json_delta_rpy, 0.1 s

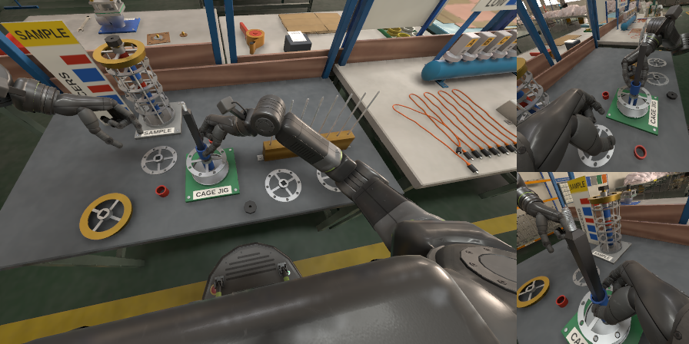R 459 78 138, -27 66 -70, 93 37 -1, 16, tips 15 23 125, 15 65 125, 7 45 63, -10 43 56, -22 42 51. L 493 262 180, -37 -34 -87, -65 76 -2, 29, tips 15 -16 124, 15 -77 126, 7 -44 74, -10 -40 66, -22 -39 60. Base. Head -11 53. Camera 124 -12 540, 48 -11 -87, -19 -98 2

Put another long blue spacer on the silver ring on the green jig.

{"right": {"position": {"x": 0.4, "y": -0.2, "z": -2.6}, "grip": 0.01}}
